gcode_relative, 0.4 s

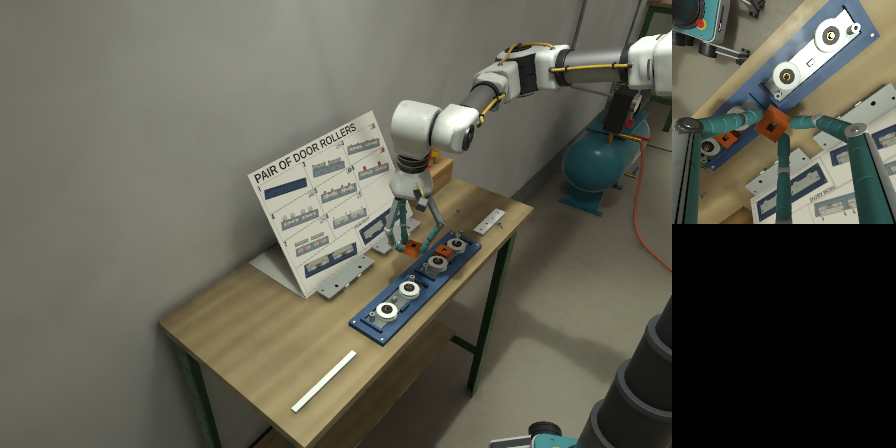R 526 -133 112, -1 -6 -100, 98 -18 0, 28, tips 0 -34 201, 13 7 200, -11 6 199. Base. Camera 490 732 801, 18 -78 -60, -98 -21 -1

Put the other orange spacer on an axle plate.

G91 G1 X18.5 Y54.2 Z-35.6 A-0.8 B0.5 C-9.1 S13.2
